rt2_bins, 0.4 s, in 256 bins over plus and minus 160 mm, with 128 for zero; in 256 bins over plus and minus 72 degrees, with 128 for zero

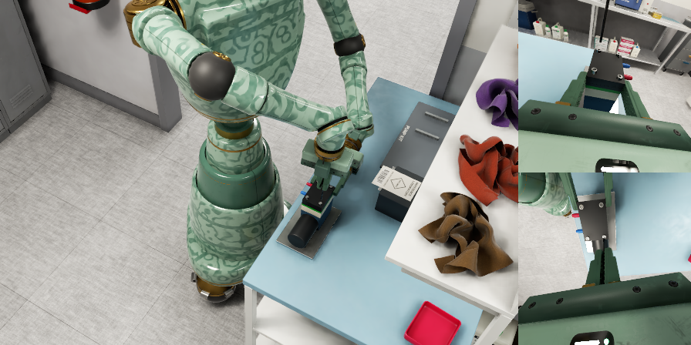R 474 -40 204, -1 0 -100, 84 54 0, 3. L 425 18 102, 42 -87 -26, -90 -43 0, 56. Base. Camera 1093 -662 1296, -52 36 -77, 56 83 1

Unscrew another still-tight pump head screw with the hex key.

0 127 128 120 128 128 115 255 128 128 128 128 128 128 149 128 128 128
